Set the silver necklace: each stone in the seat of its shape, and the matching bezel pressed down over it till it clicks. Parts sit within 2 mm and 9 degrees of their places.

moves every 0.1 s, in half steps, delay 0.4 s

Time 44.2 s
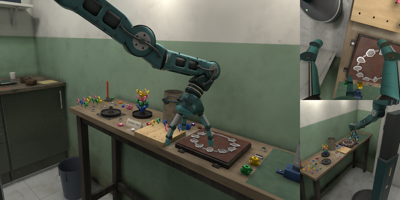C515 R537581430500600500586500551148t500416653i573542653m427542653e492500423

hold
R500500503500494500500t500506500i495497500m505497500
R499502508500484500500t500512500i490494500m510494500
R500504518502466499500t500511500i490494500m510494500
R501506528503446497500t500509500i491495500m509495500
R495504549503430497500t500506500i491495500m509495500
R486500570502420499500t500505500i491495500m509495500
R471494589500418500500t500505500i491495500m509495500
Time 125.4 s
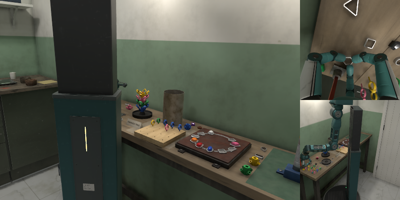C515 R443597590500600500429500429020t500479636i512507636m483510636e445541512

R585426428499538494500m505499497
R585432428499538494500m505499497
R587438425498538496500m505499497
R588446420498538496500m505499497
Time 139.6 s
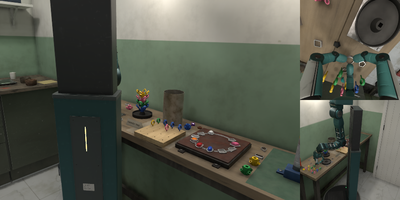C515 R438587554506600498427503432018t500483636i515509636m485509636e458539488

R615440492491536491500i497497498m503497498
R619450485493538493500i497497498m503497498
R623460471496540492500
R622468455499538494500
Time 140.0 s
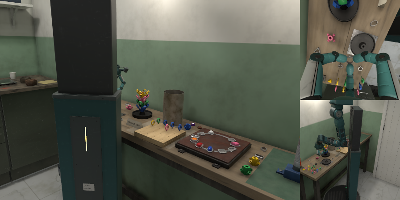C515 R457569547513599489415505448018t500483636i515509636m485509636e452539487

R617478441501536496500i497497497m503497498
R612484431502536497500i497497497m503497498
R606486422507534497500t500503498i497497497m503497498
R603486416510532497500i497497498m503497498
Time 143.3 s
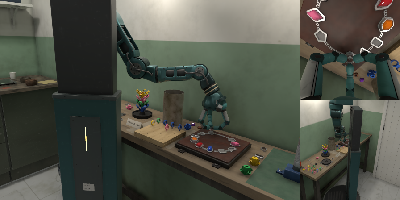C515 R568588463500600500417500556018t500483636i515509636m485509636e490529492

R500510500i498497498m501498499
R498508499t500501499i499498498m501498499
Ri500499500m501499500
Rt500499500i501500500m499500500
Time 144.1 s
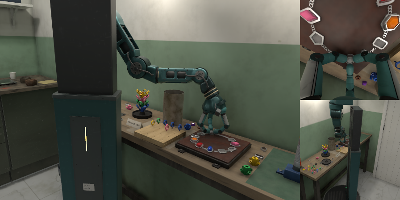C515 R568591463500600500420500560018t500483636i515509636m485509636e491528492

Ri502501500
Rt500499500
hold
hold
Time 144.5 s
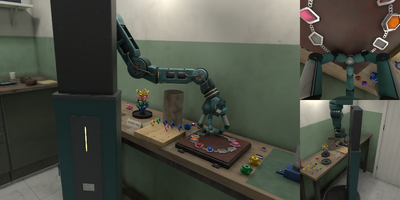C515 R568592463500600500420500560023t500480636i517510636m483510636e491528492

R500490500
R500480500t500503500i498499500m502499500
R499486502t500505500i496498500m504498500
R499496502
Rt500504500i496498500m504498500
Rt500499500i499500500m501500500
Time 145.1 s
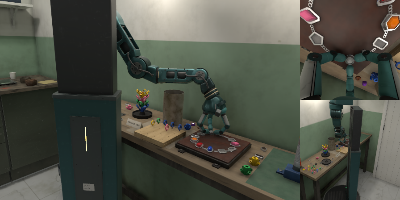C515 R568591463500600500420500560026t500479636i518511636m481511636e491528492

Rt500500499i498499499m502499499
Rt500501500i498499500m502499500
Rt500501500i498499499m501499499
hold
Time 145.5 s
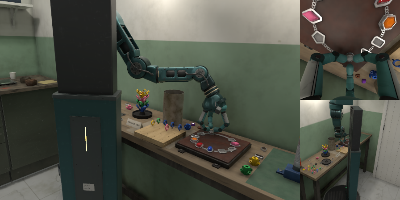C515 R568589463500600500420500560017t500484636i515508636m485509636e490528492

Rt500501501i500500501m501499501
Rt500501500i499499500m501499500
hold
Rt500501500i500500501m501500500
Rt500501500i499499500m501499500
Ri500500501m500500501
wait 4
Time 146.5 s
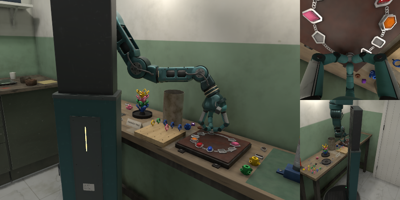C515 R568589463500600500420500560011t500486636i512507637m488507637e490528492

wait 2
R500506500
R500512500
R500520500
R499526502i501500500
R497534500t500500501
R497540500
Rt500499501i500500501m500500501
hold
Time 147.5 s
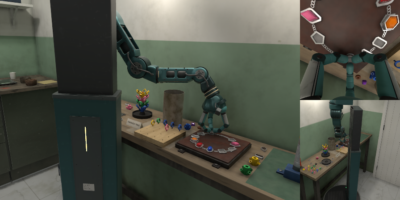C515 R568591463500600500420500560011t500486635i512507636m488507636e491528492

hold
hold
R497512500
R497490500t500498503i501500503m499501503
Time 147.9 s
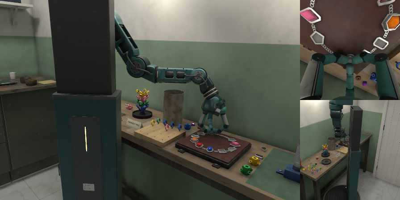C515 R568591463502600499420502560011t500487634i512507634m488507634e491528492

R499474502t500495503i504502503m496502503
R498458506502498501500
R487436525503496500500t500491501i508505501m492505501
R477418545506494499500t500488500i512507500m488507500
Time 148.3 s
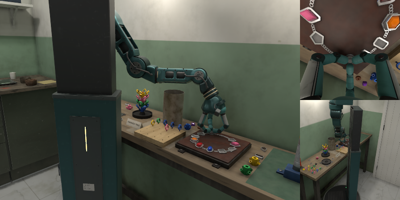C515 R568591463501600500420501560011t500486634i512507634m488507634e491528492

R469412564509492501500t500485503i515509504m485509504
R465412576509490501500t500485509i516509512m484509512
R458418585509490501500t500483515i516509515m484509515
R447424590507488500500t500482512i516509511m484509511
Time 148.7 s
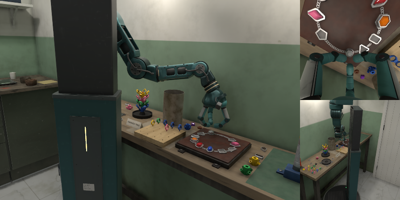C515 R567583465500600501419500559021t500480637i516509636m484509637e489529493

R436434592504486501500t500482506i515509505m485509505
R427444593502484501500t500483501i515509501m485509501
R422458594497482500500t500482500i516509500m484509500
R415472594492480497500t500482500i516509500m484509500
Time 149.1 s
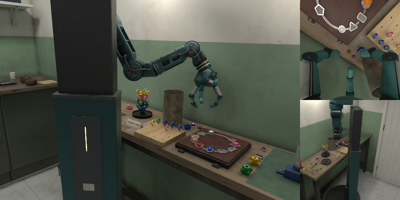C515 R560564481500600507415497553064t500461646i535520647m465520647e485532497

R409488592488478496500t500485500i516509500m484509500
R402498587484476498500t500485500i514508500m486508500
R399506585484476498500
R397512584484474498500t500494500
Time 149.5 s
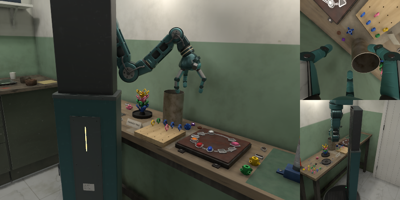C515 R545551501501600507410498543108t500438653i554531652m446531653e477535504

R397512581487474498500
R396512578488474496500
R395512577491474496500
R395512577495472496500
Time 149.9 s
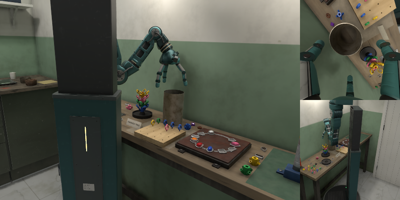C515 R524550520504600496404505526148t500418653i572542652m428542653e461540510

R396516575499472494500
R396522575501472491500
R395530572505470489500
R397538571509468487500
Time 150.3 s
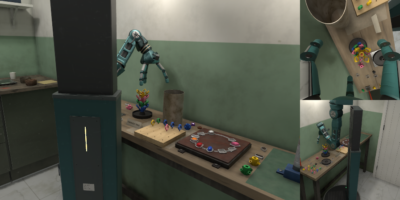C515 R502552537510599487401511506148t500416653i573542653m427542653e449541506

R399544570512468484500
R399550570514468481500
R401554572512470477500
R402556570510470475500
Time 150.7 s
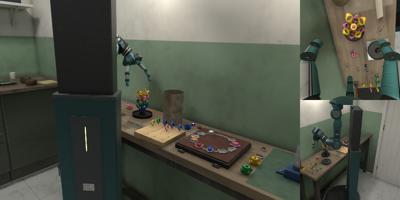C515 R479556553520598490403518485148t500416653i573542653m427542653e447541502

R405558569506472477500
R410556566501474481500
R428544552499480487500
R450530535499486494500
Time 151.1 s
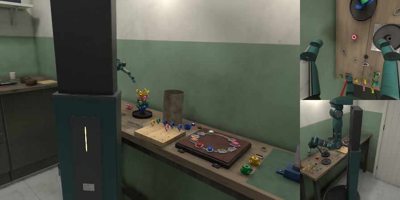C515 R458567569536593504413535465148t500416653i573542653m427542653e447541503

R472518522498490499500
R486510512
hold
hold
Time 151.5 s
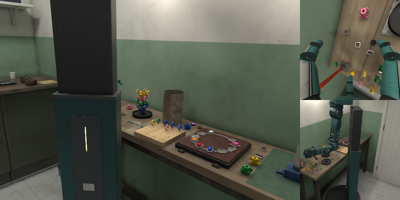C515 R440578582548587513427548451148t500416653i573542653m427542653e440540513

hold
hold
hold
hold
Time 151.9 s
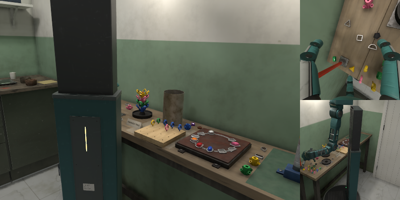C515 R436580585548586515430548448148t500416653i573542653m427542653e437540516

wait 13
R499508502
R500516503
R503522507
R504524508
R504520508
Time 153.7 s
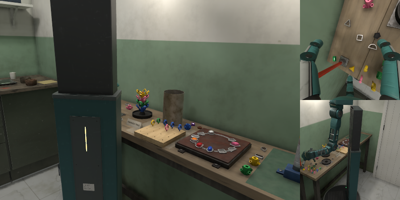C515 R436580585548586515430548448148t500416653i573542653m427542653e437540516

R503516507
R500510503
R502506501
R506504495
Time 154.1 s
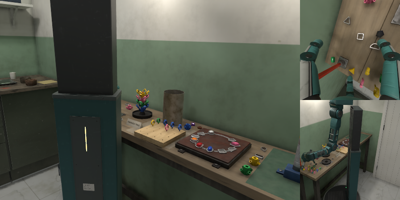C515 R437585587548586515430548448148t500416653i573542653m427542653e437539517

R513502489
R515500486
R515500486
R514500488
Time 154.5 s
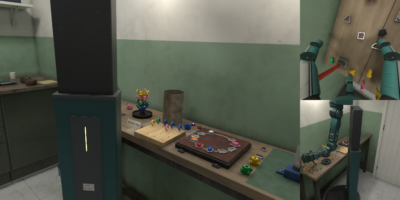C515 R437587588548586515430548448148t500416653i573542653m427542653e437539517

R514500488
R514498488
R514500488
R509500491
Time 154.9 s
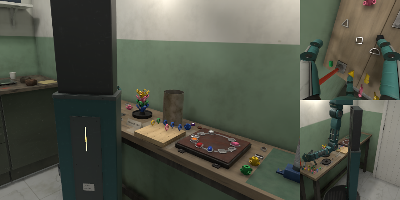C515 R440587585548587515430548448148t500416653i573542653m427542653e439540514

hold
hold
hold
R495500506
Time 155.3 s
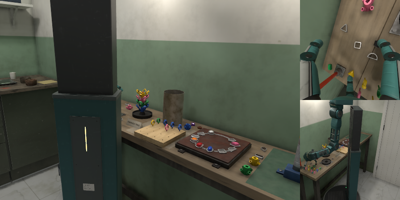C515 R443587582548587515429548448148t500416653i573542653m427542653e442541511

R496500509
R502500501
R509500491
R514500488
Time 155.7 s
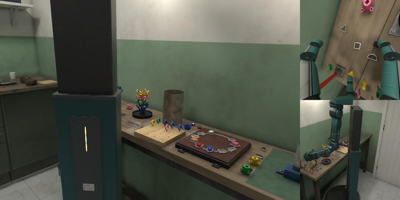C515 R443587582548586515430548448148t500416653i573542653m427542653e442541511

R515500486
R515500486
R515500486
R512500487
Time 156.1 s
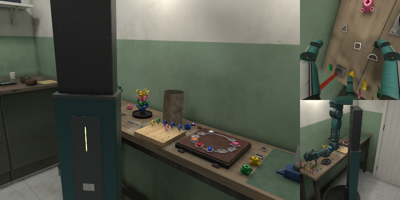C515 R444587582548586515430548448148t500416653i573542653m427542653e442541511

R511500488
R509500491
hold
hold
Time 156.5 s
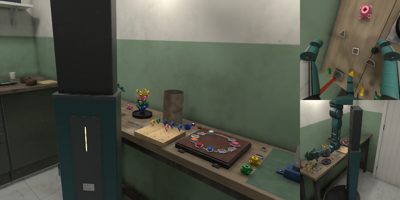C515 R447587579548587515429548448148t500416653i573542653m427542653e445541507

hold
R497496500
R496490499
R497482500
R499476502499500502500t500503500i497499500m503499500
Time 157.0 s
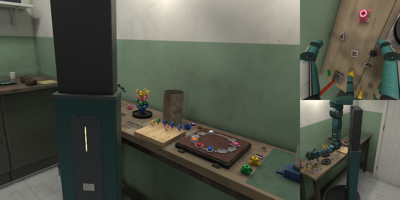C515 R448587577548587515430548448148t500416653i573542653m427542653e446541505

R498476503497502510500t500508500i493496500m507496500
R494480505495506524500t500512500i490494500m510494500
R486494509493512540500t500510500i490494500m509495500
R477510518490514552500t500507499i491495499m509495499
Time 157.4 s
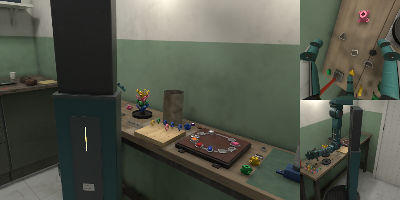C515 R448585577548586515430548448148t500416653i573542653m427542653e446541506

R464526526488518551500t500505500i491495500m509495500
R456536530489524542500t500505500i490494500m509495500
R461540526493522527500t500506500i489494500m510494500
R471536519498516513500t500507500i490494500m510494500
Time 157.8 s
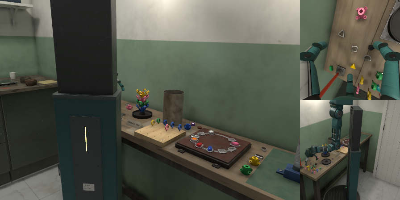C515 R446582578532594510420533450128t500428653i563536653m437536653e445541507

R483524510501508506500t500508500i490494500m510494500
R496510502500504503500t500508500i490494499m510494500
Rt500508500i490494495m510494496
Rt500509500i490494490m510494491
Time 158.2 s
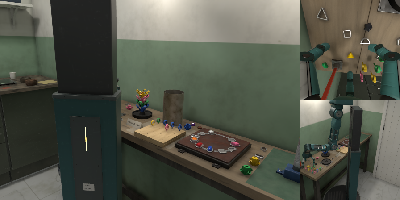C515 R437589584503600500407502462107t500435653i551529653m448530653e442540516

R500500500t500509500i489494486m510494487
Rt500511496i490494489m510494488
Rt500512491i491495493m510494492
Rt500512488i491495498m509495497
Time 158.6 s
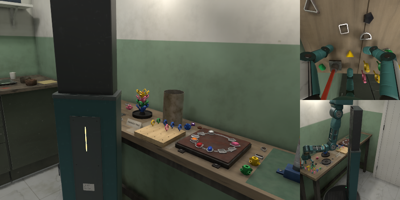C515 R435592585500600500406500467081t500445653i539522651m460523652e442540518

Rt500512488i495497500m506497499
Rt500510492i496497500m505497499
Rt500508496i496497500m505497500
Rt500506499
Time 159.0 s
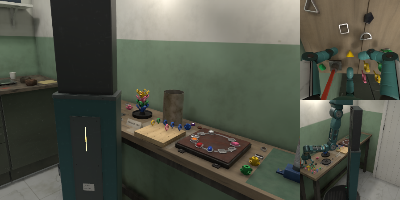C515 R434592585500600500406500466051t500458649i526515637m474515638e442540518

Rt500505500
Rt500504500
Rt500502499i499499499m501499499
Rt500502499i498499498m502499498
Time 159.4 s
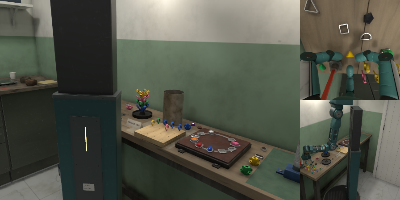C515 R435592585500600500406500466032t500472637i519511637m481511637e442540518

Rt500501500i499500500m500500499
Rt500501500i499499499m501499499
hold
Ri500500501m500500501
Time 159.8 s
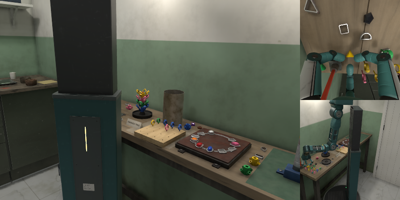C515 R435592585500600500406500466023t500478636i516509636m484509636e442540518

Rt500501500i499500500m501500500
hold
Rt500502500i501501500m499501500
Rm499501501
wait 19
R500514500500498500500
R500526500
R501530498
R501528498
R500520500
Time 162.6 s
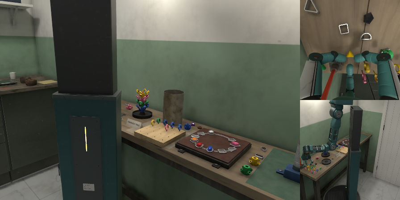C515 R435592585500600500406500466022t500481636i517510636m483510637e442540518

R500512500
hold
R500502500
Rt500503500i498499500m502499500
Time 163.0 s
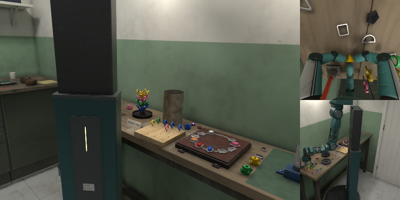C515 R435598585500600500406500466022t500481636i517510636m483510637e442540517

Rt500505500i496498500m504498500
hold
Rt500504501i496498501m504498501
Rt500503501i496498501m504498501
Rt500499500i501500500m504498500
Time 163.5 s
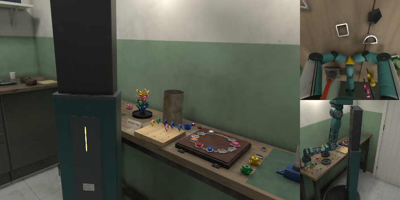C515 R435600585500600500406500466020t500482636i516509636m484509636e442540517

Rt500500499i498499498m502499498
Rt500502498i497498497m503498497
Rm502499498
Rt500502499
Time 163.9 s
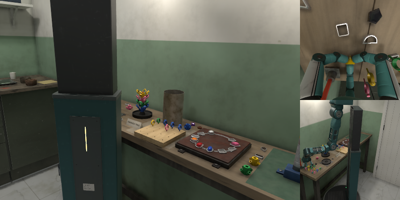C515 R435600585500600500406500466012t500486637i513507637m488507637e442540517

hold
hold
R500490500
R501474498
R513452492501506498500
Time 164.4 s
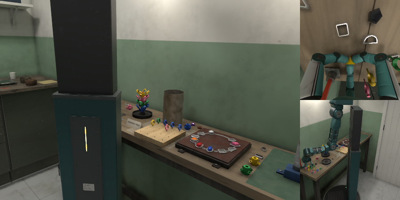C515 R435600585500600500406500466011t500486636i512507636m489507636e442540517

R527434483501514498500
R555424468504520498500
R580424454506522495500
R593428444506520495500
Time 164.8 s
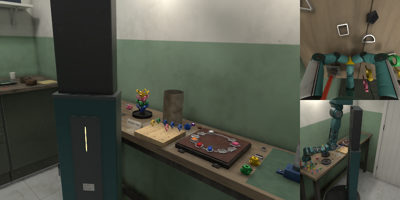C515 R435596585500600500406500466011t500486636i512507636m489507636e442540517

R597432442506520495500
R600436441505522494500
R600438441503524492500
R599442438503526492500
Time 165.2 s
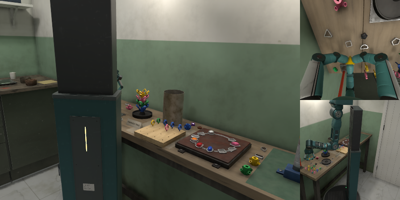C515 R448580577503600504402503480011t500486636i512507636m489507636e445541511

R600448434502530494500
R601458425499536494500
R600468420498540496500
R597476415497544498500
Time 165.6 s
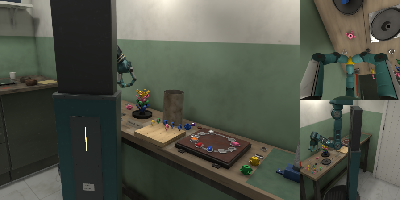C515 R470566564507599508400507497011t500486636i512507636m489507636e447541502

R594482408497548498500
R589486401497550498500
R582486397498550499500
R578486393501552498500
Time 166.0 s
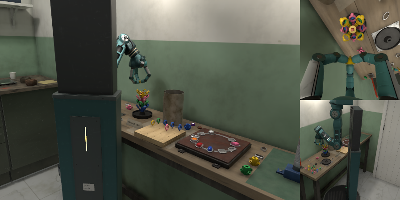C515 R491557547510599505403509524011t500486636i512507636m489507636e446541501

R573490390501554498500
R572494387504556498500i498498499
R572500387506558499500
R574512388504562501500
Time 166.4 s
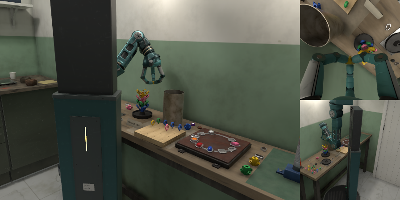C515 R510554526511599501419508558011t500486636i512507636m489507636e448541505

R574528391505566504500
R574544398504570505500i498497498
R574558405504570505500i498497498
R570570417503568507500i498497499
